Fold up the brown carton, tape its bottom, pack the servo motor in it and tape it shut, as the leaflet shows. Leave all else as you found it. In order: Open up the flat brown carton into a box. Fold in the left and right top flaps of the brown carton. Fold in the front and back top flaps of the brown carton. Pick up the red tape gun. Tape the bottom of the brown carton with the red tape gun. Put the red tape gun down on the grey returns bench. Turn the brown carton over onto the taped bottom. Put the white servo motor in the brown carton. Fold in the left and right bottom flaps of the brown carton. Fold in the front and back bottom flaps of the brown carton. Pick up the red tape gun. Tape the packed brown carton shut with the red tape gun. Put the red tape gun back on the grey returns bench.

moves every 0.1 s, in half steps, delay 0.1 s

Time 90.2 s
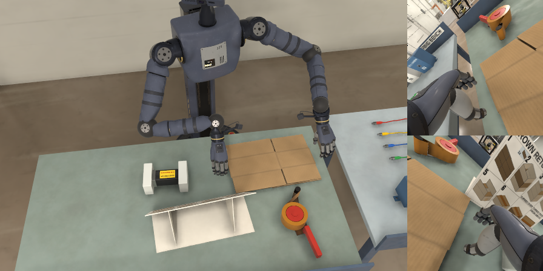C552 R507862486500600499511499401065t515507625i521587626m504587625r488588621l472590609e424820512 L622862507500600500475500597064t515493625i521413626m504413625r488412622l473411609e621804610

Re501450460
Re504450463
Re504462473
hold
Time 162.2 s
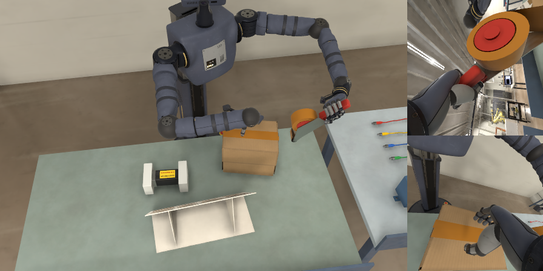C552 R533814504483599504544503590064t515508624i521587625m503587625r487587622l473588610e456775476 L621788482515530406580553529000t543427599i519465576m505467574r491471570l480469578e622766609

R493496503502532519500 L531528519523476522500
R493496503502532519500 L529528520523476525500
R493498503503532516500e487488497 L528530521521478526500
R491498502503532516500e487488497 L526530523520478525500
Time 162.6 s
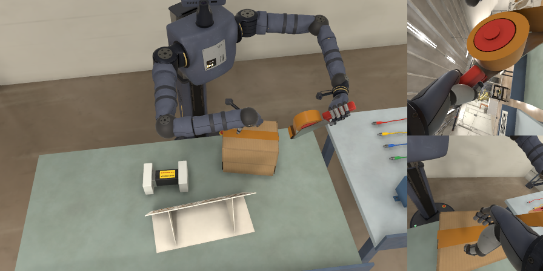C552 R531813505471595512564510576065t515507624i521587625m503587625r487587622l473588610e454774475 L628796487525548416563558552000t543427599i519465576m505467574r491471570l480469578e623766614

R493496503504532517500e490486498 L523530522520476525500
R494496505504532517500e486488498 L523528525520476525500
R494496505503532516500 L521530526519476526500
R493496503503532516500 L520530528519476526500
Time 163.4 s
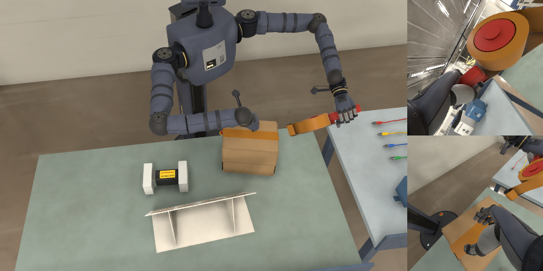C552 R528811507460585535589527537065t515507624i521587625m503587625r487587622l473588610e448769474 L639812499529577444517554583000t543427599i519465576m505467574r491471570l480469578e623769623

R495496504504534515500 L508536532516474526500e497524515
R495496504504534515500 L508530532514474524500e497514515
R494498505506534513500 L504534533516474526500e497512513
R495496504504534512500 L504532533516474526500e499504508
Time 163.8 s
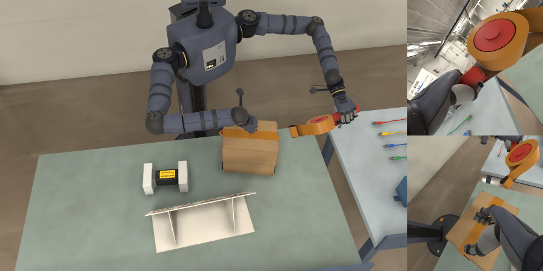C552 R527810508461579548592537514065t515507624i521587625m503587625r487587622l473588610e445768474 L641821507524588459491544589000t543427599i519465576m505467574r491471569l480469577e622776627

R497496505504532512500 L504530533516474523500e499502508
R498496504504534512500 L502528534513474523500e499502508
R498496504506534513500 L499528534513472523500e499502508
R498496504506534513500 L496526534514472524500e499502506
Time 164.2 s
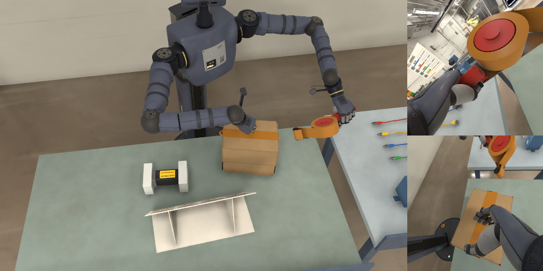C552 R527809509468573560589545492065t515507624i521587625m503587625r487587622l473588610e441766475 L642829515515595474466530589000t543427599i519465576m505467574r491471569l480469577e622777629

R497496503506534511500 L495524532514474524500e500500503
R497496503506534511500 L495522532515472522500e500498503
R498496504506534511500 L494520531515472522500
R498496504506534511500 L493518529513472520500
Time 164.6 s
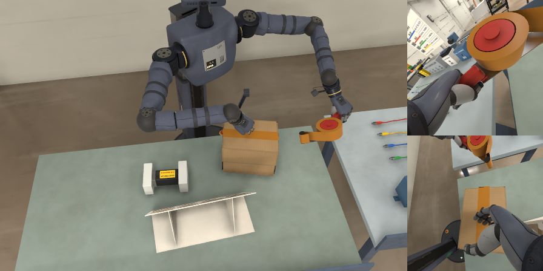C552 R527808510479568571579554472065t515507624i521587625m503587625r487587622l473588610e437764475 L641835523503599487444512582000t543427599i519465576m505467574r491471569l480469577e622777629

R497496503508536509500 L493518529513472520500
R497496503508536509500 L490516529513472520500
R500498503508534509500e487488503 L489514527515470519500
R500498503508534509500 L489512527515470519500
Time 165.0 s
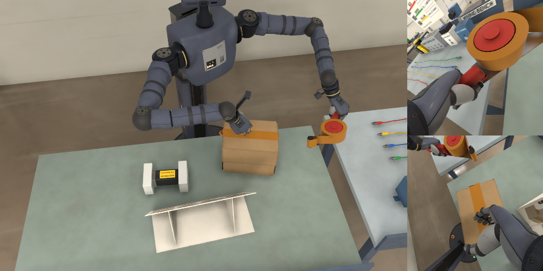C552 R528808511497562579563562453065t515507624i521587625m503587625r487587622l473588610e433762476 L638840530489599500424491565000t543427599i519465576m505467574r491471569l480469577e622778627

R498498501509534508500 L489510524514472517500
R498496501508536507500 L488510523514472517500
R498496501508536507500 L486508521515472516500
R500498500509534508500 L488506520517470515500
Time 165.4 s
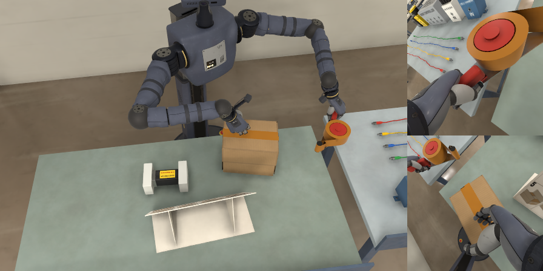C552 R528807512513558581547568444065t515507624i521587625m503587625r487587622l473588610e430761476 L635843535477597507415476547000t543427599i519465576m505467574r491471569l480469577e622778625

R500500500509534508500 L488504520516470513500
R501498502509536505500 L488504517513474513500
R500498500509536505500e488488504 L492500509508484509500
R497498500509534505500
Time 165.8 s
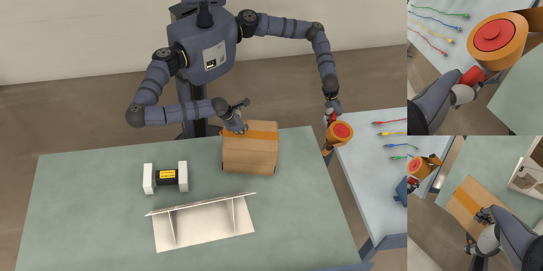C552 R530806511534552578524575439065t515507624i521587625m503587625r487587622l473588610e426759477 L632844540464592514411462524000t543427599i519465576m505467574r491471569l480469577e622779620

R500498500509534505500 L500496500
R498500501509532505500 L500496500495502497500e502490509
R500500500505520503500
L500496500495500497500
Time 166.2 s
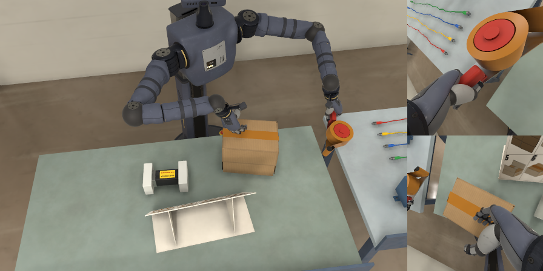C552 R530806511549549572509579440065t515507624i521587625m503587625r487587622l473588610e425758478 L632844540464593513411462524000t543427599i519465576m505467574r491471569l480469577e622778620

hold
hold
hold
L498496501496500498500
R497498503
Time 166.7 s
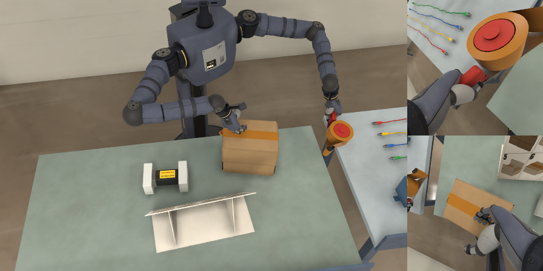C552 R530806511549549572508579440065t515507624i521587625m503587625r487587622l473588610e425758478 L632844540465593513410463524000t543427599i519465576m505467574r491471569l480469577e622778620

R494498502 L500498500
R496498501
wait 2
B500500499
B500500490
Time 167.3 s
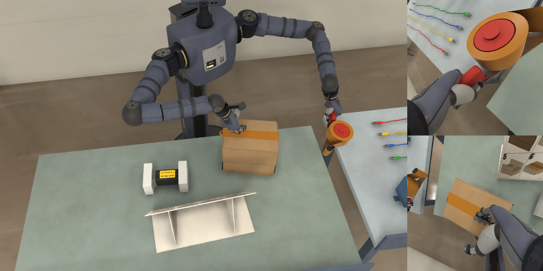C552 R530806511549549572508579440065t515507624i521587625m503587625r487587622l473588610e424758478 L632844540466593513410463524000t543427599i519465576m505467574r491471569l480469577e622778620

B500500474
L497494497 B500500458
R495500497 B500500445
R493500498500502497500 L495494497 B500500438
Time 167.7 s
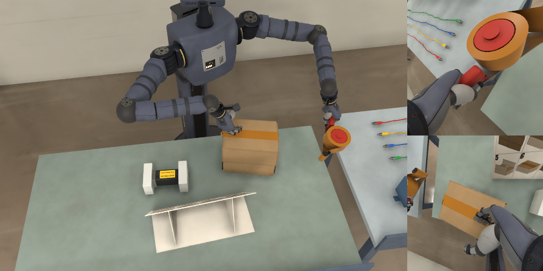C552 R524806508554550568504579439065t515507624i521587625m503587625r487587622l473588610e416758483 L628844529466593515412463531000t543427598i519465576m505467574r491471569l480469577e623778610

L496496498 B500500436
R498498504500500500500 B500500440
B500500449
B500500463
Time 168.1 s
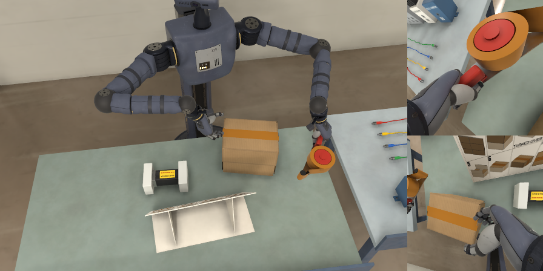C552 R504806502567549556492580440065t515507624i521587625m503587625r487587622l473588610e393758498 L610844503470593521420463547000t543427598i519465576m505467574r491471569l480469577e621778583

R503500500 L504498502 B500500480
L505498503
hold
hold
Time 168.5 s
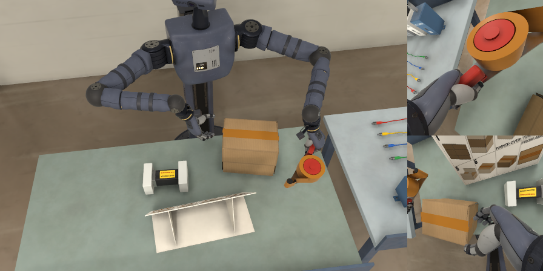C552 R496806501571549551488579441065t515507624i521587625m503587625r487587622l473588610e386758505 L603844494472593523423464553000t543427598i519465576m505467574r491471569l480469577e620778574

hold
hold
L498534501
L500574503
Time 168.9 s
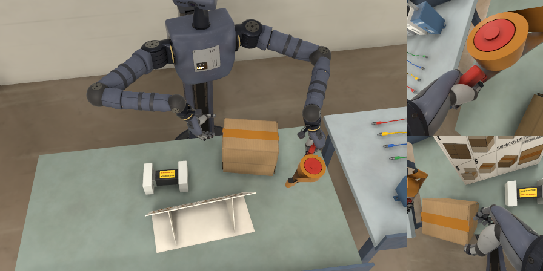C552 R497806501571549551488579441065t515507624i521587625m503587625r487587622l473588610e386758505 L603845494472593523423464553000t543427598i519465576m505467574r491471569l480469577e619779574

L500590503
L498584501
L498572501
L498556501
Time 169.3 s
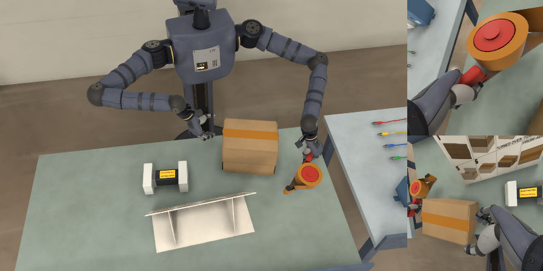C552 R497806501571549551488579440065t515507624i521587625m503587625r487587622l473588610e386758505 L603865495471593524423463552000t543427598i519465576m505467574r491471569l480469577e617787572

L501542502e494512492
L500532500
L500516500494500499500
hold
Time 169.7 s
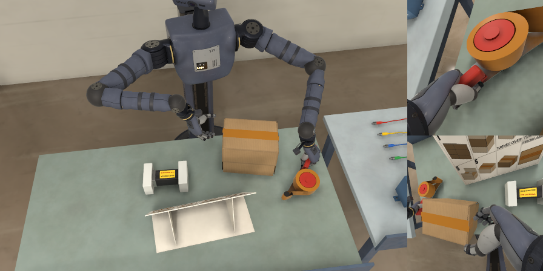C552 R497806501571549551488579440065t515507624i521587625m503587625r487587622l473588610e386758505 L603874495472593523423463552000t543427598i519465576m505467574r491471569l480469577e615790570

hold
hold
hold
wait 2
L498496501
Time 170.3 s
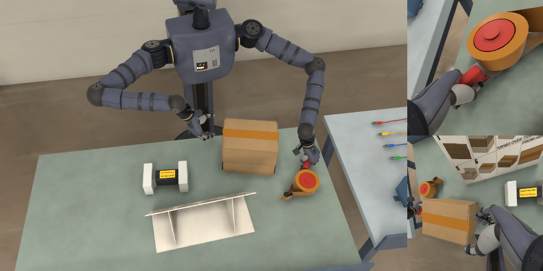C552 R497806501571549551488579441065t515507624i521587625m503587625r487587622l473588610e386758505 L603874495472593523423464553000t543427598i519465576m505467574r491471569l480469577e615790570

hold
hold
hold
L500498500500500500500t500492492i500501498m500500498r500500499l500500498
Lt500500499i500501500m500500499r500500499l500499500
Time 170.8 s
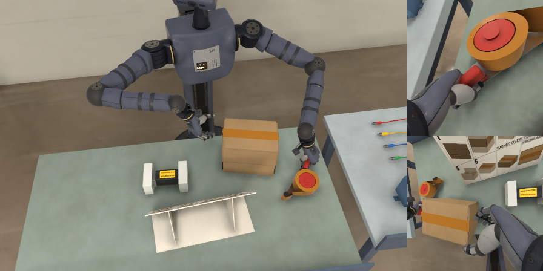C552 R497806501571549551488579440065t515507624i521587625m503587625r487587622l473588610e386758505 L603874495472593523423464553000t543427599i519465576m505467574r491471569l480469577e615790570

Lt500501501i500499501m500499501r500499500l499499501
Lt500501501i500498501m500498501r499498501l499498501
Lt500501501i500498501m500497501r499498501
Lt501518511i501494518m500491518r498491518l498492512
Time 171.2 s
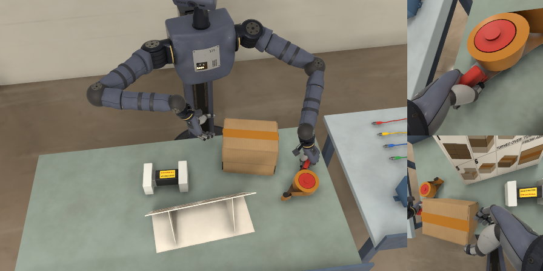C552 R497806501571549551488579440065t515507624i521587625m503587625r487587622l473588610e386758505 L603874495472593524423463552000t543431601i519464578m505466576r491471571l479468580e615790570

Lt487545522i503473541m500469539r498467542l496465529
Lt473565520i502447541m499452542r498438545l496448527
Lt469561511i501460524m499463526r498441527l498450512
Lt481536501i500471508m499473511r499475507l496468496
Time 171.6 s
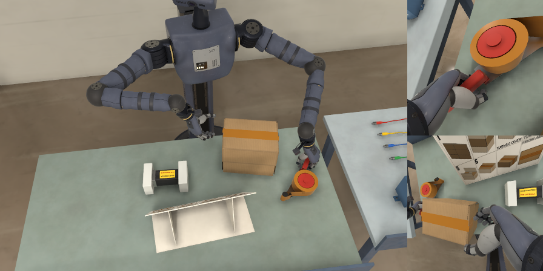C552 R496806502571549551488579440065t515507624i521587625m503587625r487587622l473588610e386758505 L602872494472593522423464553031t526482624i521437620m505435617r488430618l475424611e616789570

Lt493504500i499474504m499476506r499483502l498492498
Lt501491501i499471502m499476505r499484502l499501500
Li499467501m499474504r499483502
Li500464499m500474503r499485501
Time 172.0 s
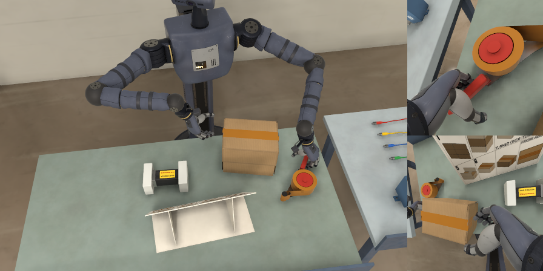C552 R496806502571549551488579440065t515507624i521587625m503587625r487587622l473588610e386758505 L601870494473594521423466554057t514498624i520429624m504423623r488417621l473410609e616788571

Li501464497m500474502r499487500
L512538508i501465495m500476501
L513538507i502465494l499496499
L513536507i502467493m500479500r500498500
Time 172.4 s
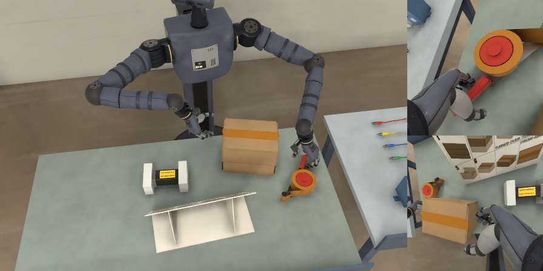C552 R495806502571549551489579440065t515507624i521587625m503587625r487587622l473588610e386758505 L601868494474595519423467554063t515494624i520418626m504413625r487404622l474414610e616788571

L509534508i502469493r501507500l499497499
L509532508m499483500r501510500
L511532507m499486500r501509500
L511530507i501484495m499489500
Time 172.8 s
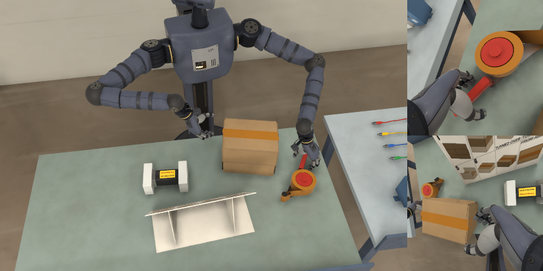C552 R496806502571549551488579440065t515507624i521587625m503587625r487587622l473588610e386758505 L601868494474595519422468554074t515493624i521402624m504406625r487408621l473410609e616788571

L511528507i501489497m499491501l500501500
L511524507i500493498m499492501
L511522507i500497500m499494501
L511520507i500501500m499495500
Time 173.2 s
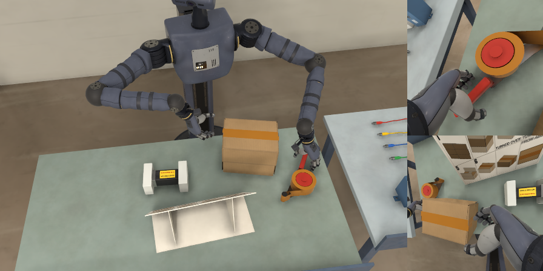C552 R496806502571549551488579440065t515507624i521587625m503587625r487587622l473588610e386758505 L602868494474595519423468555078t515493624i522395623m504406626r488412622l473411609e617788572

L509520508i499504501m499496500
L508518509i499506501m499497500
Li498508502m499498500
L505516509i498510502m499500500
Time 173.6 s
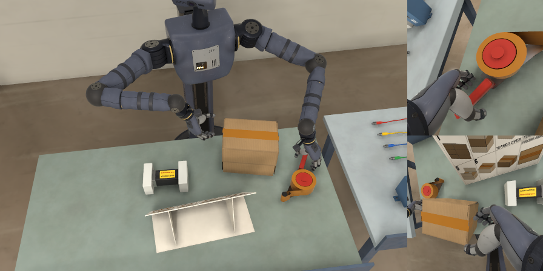C552 R496806501571549551488579440065t515507624i521587625m503587625r487587622l473588610e386758505 L603867493473594520423467554075t515493624i523399624m504407626r488412622l473411609e617787572

Li498511502m500501500
Li498511501m500502500
Li498509501m500502500
Lm500503500
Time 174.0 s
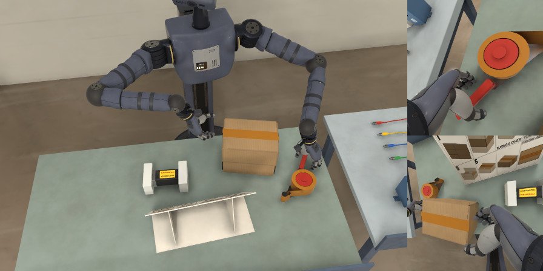C552 R497806501571549551488579440065t515507624i521587625m503587625r487587622l473588610e386758505 L604868493473594521423466554069t515493624i521410625m504408626r488412622l473411609e617787572

Li500503500m500503501
R499516506509500498500 L498488507i500501500
R497542515522498492500 L498444507i501500500m500502501
R496558521532498489500 L498406501503500503500i501499500m500501500
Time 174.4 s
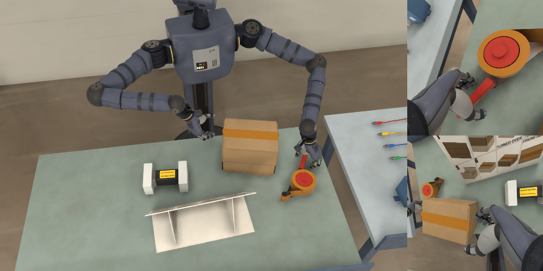C552 R497808502571545554489582444065t515507624i521587625m503587625r487587622l473588610e385761505 L604865494472593522423465553065t515493624i520415626m504412626r488412622l473411609e618785573

R495558522535504490500 L491394502505500503500i501498499m500501499
R495556519534510491500 L481410502510500510500i500498500
R495552517532514492500 L474440503517500517500i500499500e498476481
R498550514531516493500 L470464504520504525500
